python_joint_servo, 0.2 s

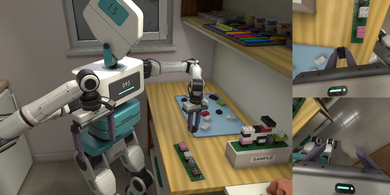R joints 106 73 -69 132 -60 113 -114, 278 -290 262, 0 0 -100, 0 -100 0, 128. L joints 80 62 -83 122 -94 92 30, 378 260 82, -1 0 -100, -49 -87 0, 30. Torso joints 335. Base. Camera 822 -655 775, -58 68 -45, 77 64 -2
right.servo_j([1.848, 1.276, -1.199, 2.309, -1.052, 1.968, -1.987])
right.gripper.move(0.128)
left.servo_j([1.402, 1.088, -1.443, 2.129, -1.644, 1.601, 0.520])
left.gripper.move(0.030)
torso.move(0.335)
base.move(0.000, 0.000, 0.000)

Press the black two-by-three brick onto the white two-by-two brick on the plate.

right.servo_j([1.848, 1.278, -1.199, 2.308, -1.052, 1.967, -1.989])
left.servo_j([1.413, 0.879, -1.438, 2.033, -1.651, 1.629, 0.570])
left.gripper.move(0.020)
